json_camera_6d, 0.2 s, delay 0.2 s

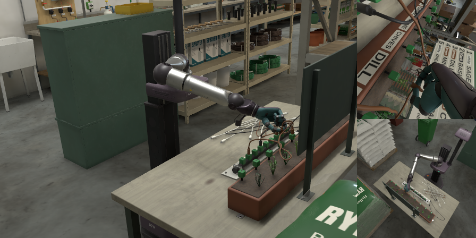R 436 52 1550, 45 66 -60, 87 -18 46, 1, tips 18 35 106, 18 57 108, 7 45 62, -10 43 56, -22 42 51. Base. Camera 845, -6 -92 -38
{"arm": {"position": [0.436, 0.052, 1.550], "rotation": [-0.191, 0.732, 0.654, 0.870, -0.182, 0.458], "gripper": 0.001, "thumb": [0.018, 0.035, 0.106], "index": [0.018, 0.057, 0.108], "middle": [0.007, 0.045, 0.062], "ring": [-0.010, 0.043, 0.056], "little": [-0.022, 0.042, 0.051]}, "base": [0.000, 0.000, 0.000]}

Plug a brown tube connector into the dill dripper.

{"arm": {"position": [0.437, 0.067, 1.557], "rotation": [-0.191, 0.731, 0.655, 0.870, -0.182, 0.458], "gripper": 0.000, "thumb": [0.019, 0.043, 0.102], "index": [0.020, 0.049, 0.104], "middle": [0.007, 0.045, 0.062], "ring": [-0.010, 0.042, 0.056], "little": [-0.022, 0.042, 0.050]}, "base": [0.000, 0.000, 0.000]}
